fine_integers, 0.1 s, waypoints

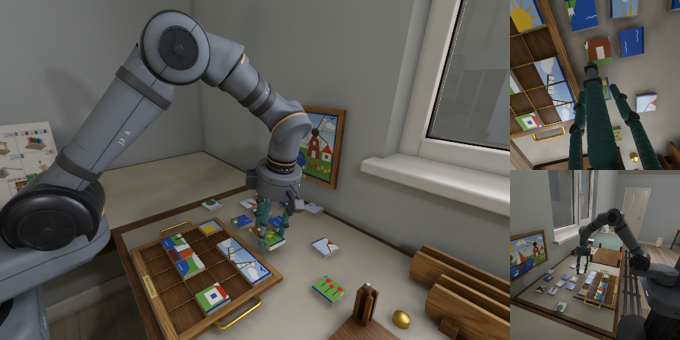R 598 -48 52, 3 21 -98, 92 38 11, 61. Base. Camera 218 -410 431, 63 68 -37, 73 -68 -1
59766,-4756,5207,-16797,-25286,-2971,6098,0,0,0

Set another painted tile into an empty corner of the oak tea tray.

49971,-6272,6722,-24380,-18854,-3727,5731,8,26,-6
